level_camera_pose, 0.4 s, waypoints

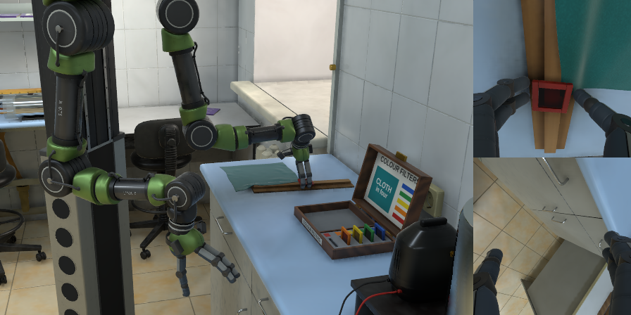R -61 718 1132, 48 85 -21, 78 -52 -34, 126, tips 0 -75 146, 12 74 147, -12 74 147. L 245 732 1831, 14 99 6, -12 -4 99, 56, tips 0 36 145, 12 -36 146, -12 -36 147. Base. Camera 759, 0 33 94, 100 -1 0
R485679533548585479578448466126t500500500i500500500m500500500 L561683708514599506488496599056t500500500i500500500m500500500 B500500500

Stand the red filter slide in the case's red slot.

L561683708514599506488496599045t500495500i500506500m500506500
